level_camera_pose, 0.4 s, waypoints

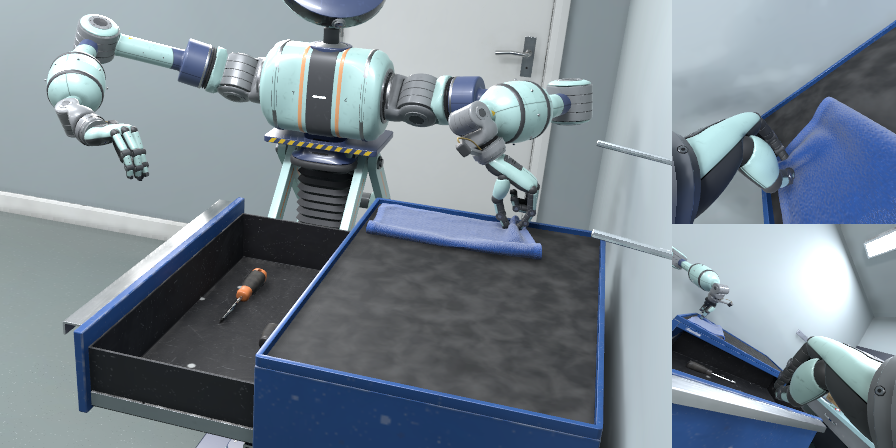R -351 552 1573, 52 71 -47, 52 -70 -48, 0, tips 15 41 124, 21 51 126, 4 50 125, -12 51 122. L 378 600 1522, 3 100 -1, -96 3 27, 2, tips 15 -34 123, 17 -59 123, 7 -44 71, -10 -40 63. Camera 779, 2 38 93, 100 -6 0
R412638643552571453552430452000t500500500i500500500m500500500r500500500 L594650630503600499404503527002t500500500i500500500m500500500r500500500

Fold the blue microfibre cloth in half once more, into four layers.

Rt500504499i499497498m500500499r500501500 L593650631503600499404503527000t501490498i501510497m500500495r500500495
